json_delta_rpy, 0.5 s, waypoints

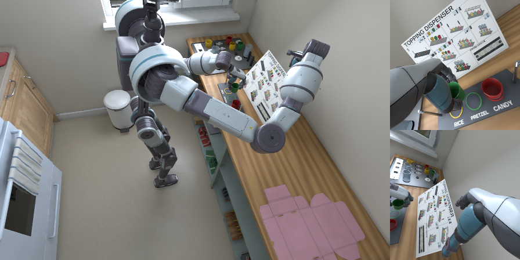R 723 -194 1230, 1 -1 -100, 64 77 0, 119, tips 21 -14 152, 30 130 154, 6 130 155. L 562 31 953, 1 1 -100, -100 7 -1, 45, tips 22 -24 153, 30 -89 155, 6 -90 154. Base. Camera -134 -870 2012, 24 51 -83, 94 -34 7

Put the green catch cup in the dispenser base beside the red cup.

{"right": {"position": {"x": 0.2, "y": 0.0, "z": -0.5}, "thumb": {"thumb_x": -0.1, "thumb_y": 0.1, "thumb_z": 0.0}, "index": {"index_x": 0.0, "index_y": -0.1, "index_z": 0.0}}, "left": {"position": {"x": -22.6, "y": -27.5, "z": -32.7}, "rotation": {"roll": -0.2, "pitch": 0.3, "yaw": -3.7}, "grip": 0.25, "thumb": {"thumb_x": 0.6, "thumb_y": -11.3, "thumb_z": -1.7}, "index": {"index_x": -0.4, "index_y": 7.6, "index_z": -1.2}, "middle": {"middle_x": 0.4, "middle_y": 3.7, "middle_z": -1.2}}, "base": {"forward": -0.1, "left": 0.1, "turn_left": 0.0}}
